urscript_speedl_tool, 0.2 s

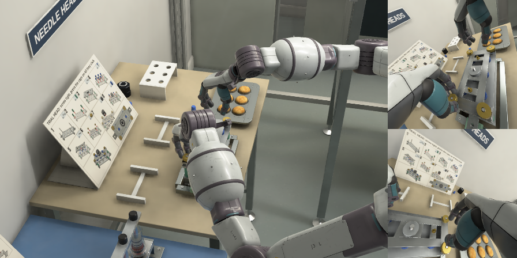R 47 1170 1525, 0 100 1, -80 -1 60, 39, tips 22 28 153, 34 88 154, 9 87 154. L -51 1216 1330, 0 100 0, 49 0 -87, 18, tips 21 -39 153, 34 -76 154, 8 -77 154. Base. Camera 1349, -2 64 77, 100 3 0

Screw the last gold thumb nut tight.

speedl(in_tool([0.018, 0.050, 0.004, -0.02, 0.00, -0.72]), a=5) # right
rq_move(172) # right
set_thumb([0.000, 0.000, 0.000]) # right
set_index([0.000, 0.000, 0.000]) # right
set_middle([0.000, 0.000, 0.000]) # right
speedl(in_tool([0.000, 0.000, 0.000, 0.00, 0.00, 0.00]), a=5) # left
rq_move(250) # left
set_thumb([0.000, 0.000, 0.000]) # left
set_index([0.000, 0.000, 0.000]) # left
set_middle([0.000, 0.000, 0.000]) # left
set_base([0.000, 0.000, 0.00])
